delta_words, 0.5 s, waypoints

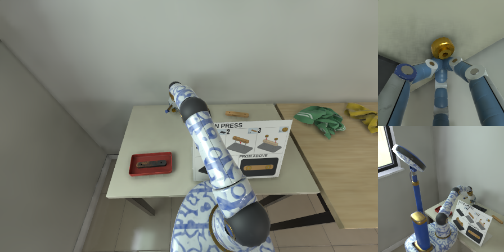R -88 717 725, -8 92 38, -44 -38 82, 0, tips 0 -5 147, 5 5 148, -7 4 147. Base. Head -1 52. Camera 1595, 0 79 62, 100 0 0

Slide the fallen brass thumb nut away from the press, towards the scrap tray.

R left 20 near 20 tipaway 2 ccw 17 tipright 7t500509496i490491493m509495495 E499500
